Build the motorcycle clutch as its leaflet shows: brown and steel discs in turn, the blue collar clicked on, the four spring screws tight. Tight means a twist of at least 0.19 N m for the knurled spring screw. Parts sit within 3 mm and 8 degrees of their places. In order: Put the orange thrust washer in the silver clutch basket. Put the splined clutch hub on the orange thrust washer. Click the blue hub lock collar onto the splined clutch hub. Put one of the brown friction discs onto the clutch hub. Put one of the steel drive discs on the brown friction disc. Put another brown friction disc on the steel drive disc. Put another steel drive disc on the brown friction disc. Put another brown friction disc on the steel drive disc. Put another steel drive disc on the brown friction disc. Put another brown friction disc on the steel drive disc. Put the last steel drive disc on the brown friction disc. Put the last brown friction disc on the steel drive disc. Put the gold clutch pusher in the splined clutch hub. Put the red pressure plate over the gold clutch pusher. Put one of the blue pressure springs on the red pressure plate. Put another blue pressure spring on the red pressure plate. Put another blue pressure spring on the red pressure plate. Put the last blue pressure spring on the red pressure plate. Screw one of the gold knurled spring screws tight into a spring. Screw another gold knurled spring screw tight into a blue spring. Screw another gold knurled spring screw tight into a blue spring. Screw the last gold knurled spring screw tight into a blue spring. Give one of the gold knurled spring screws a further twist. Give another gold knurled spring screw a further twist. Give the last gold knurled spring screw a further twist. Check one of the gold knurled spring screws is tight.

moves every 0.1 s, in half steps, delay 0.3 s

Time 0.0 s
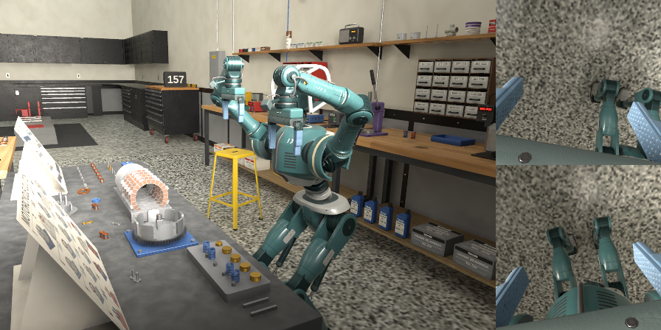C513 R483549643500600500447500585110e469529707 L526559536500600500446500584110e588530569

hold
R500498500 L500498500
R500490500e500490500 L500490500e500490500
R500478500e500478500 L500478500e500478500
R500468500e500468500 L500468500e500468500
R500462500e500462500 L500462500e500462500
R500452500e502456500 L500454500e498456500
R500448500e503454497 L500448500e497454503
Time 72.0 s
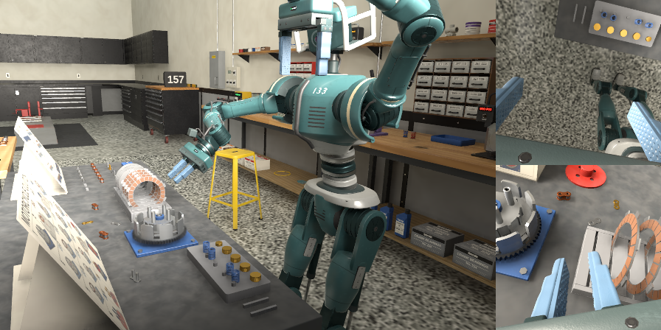C513 R436586558433562459433474569022e466541656 L523502441500600500454500589110e588473468

R471510525488522484500
R477516505
R488512494
R495504497500500500500
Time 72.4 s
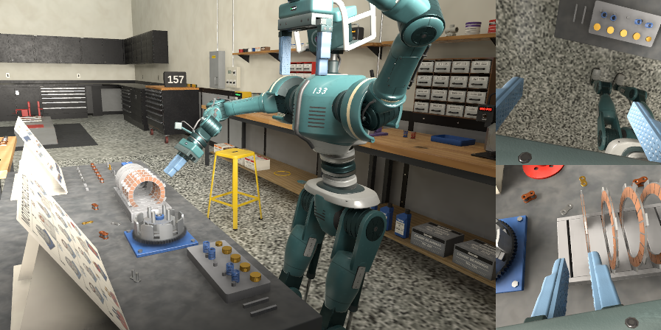C513 R429586568438571467452499588022e468540661 L523502441500600500454500589110e588473468

hold
hold
R495504497
R490510494
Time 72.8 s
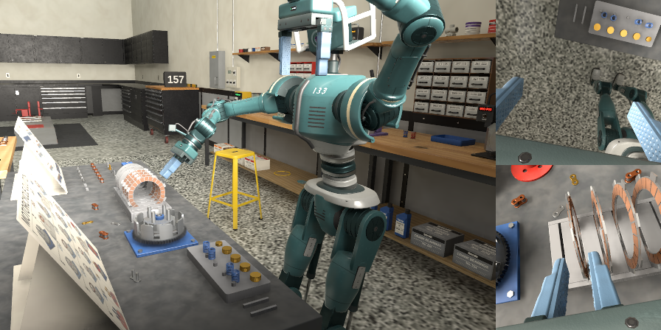C513 R427588568438571467454500589022e468541660 L523502441500600500454500589110e588473468

R486518491
R481522490
R483520489
R488514492
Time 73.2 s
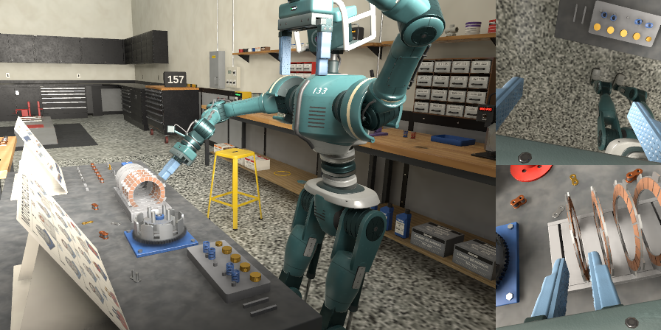C513 R425590567438571467453500589022e467542659 L523502441500600500454500589110e588473468

R493508497
hold
hold
R500498500500500500478
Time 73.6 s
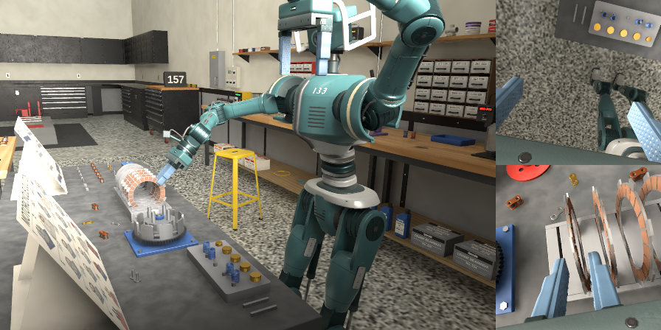C513 R423593565438571467453500588022e467544657 L523502441500600500454500589110e588473468

hold
hold
hold
hold
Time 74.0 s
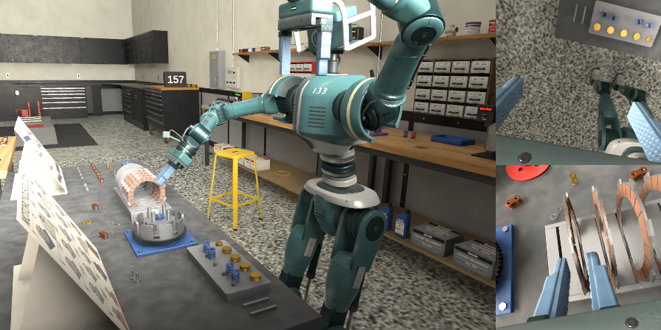C513 R423593565438571467453500588011e467544657 L523502441500600500454500589110e588473468

hold
hold
hold
R500488500
R500472500
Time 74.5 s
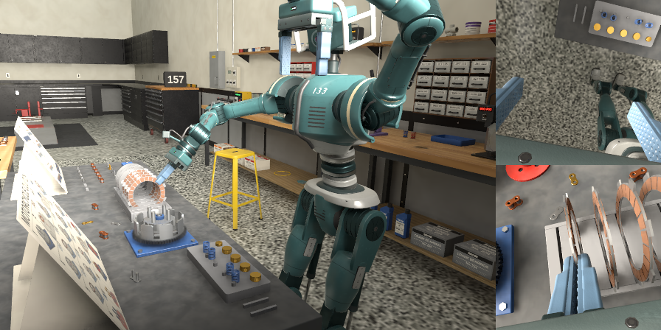C513 R423593565438571467453500589002e467544657 L523502441500600500454500589110e588473468

R502452500e495472503
R503444495503496503500
R513448475509486514500
R523460454518474527500
R530476440524468534500
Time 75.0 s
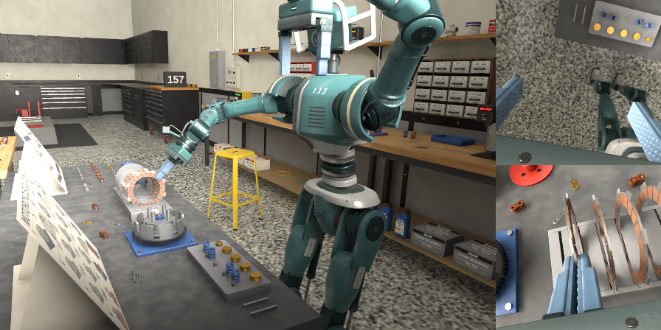C513 R423586565438571467453500588002e466539657 L523502441500600500454500589110e588473468

R527488439526468535500
R528494441529468537500
R528498442531468538500
R529502444531470538500e488494439
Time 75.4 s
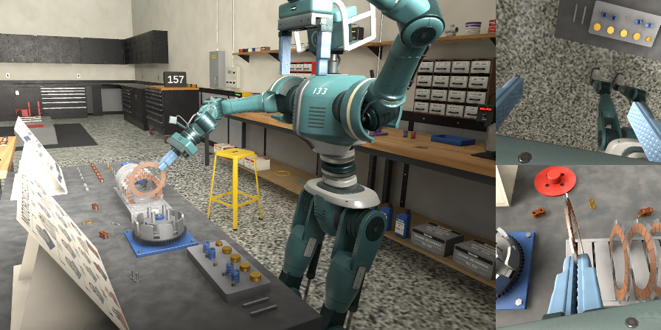C513 R427579555431563464440477576002e463538648 L523502441500600500454500589110e588473468

R525504447531472538500
R523506448531474538500
R525508447531476538500
R525508447533478538500
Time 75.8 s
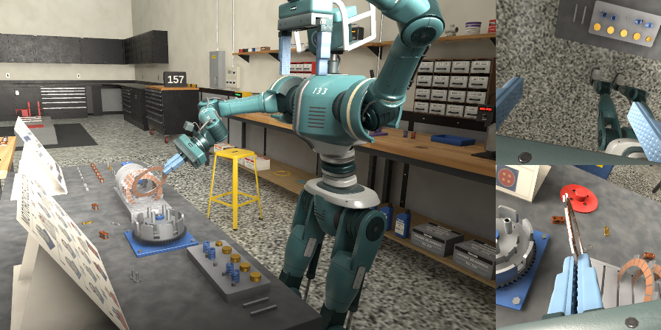C513 R433578543424551461436445553002e460538636 L523502441500600500454500589110e588473468

R527510447535480539500e501492424
R527514445535482539500e506492419
R528516442533482540500
R530520440533484540500
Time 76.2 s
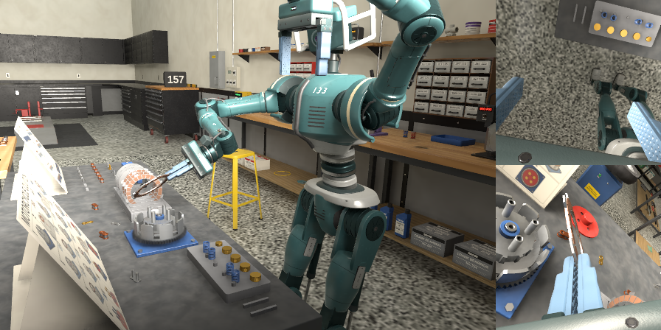C513 R439581530417537458451416521002e460538621 L523502441500600500454500589110e588473468

R529524444533488536500
R520522461522492524500
R510520481510496510500
R503514495
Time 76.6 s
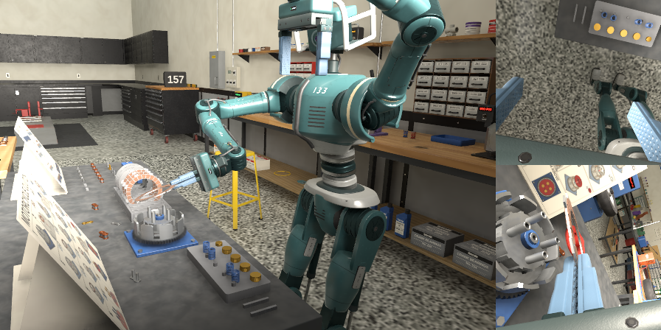C513 R445585518414524456476403494002e464539604 L523502441500600500454500589110e588473468

hold
hold
hold
R500508500
